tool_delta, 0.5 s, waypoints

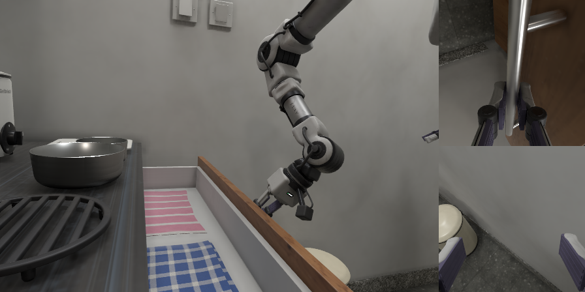R 913 107 1155, -69 58 43, 54 1 84, 96. L 96 263 599, -60 77 20, -79 -56 -25, 11. Camera 974, 1 16 99, 100 -6 0

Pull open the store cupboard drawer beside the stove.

R500500500500500500500 L476400440523499492489
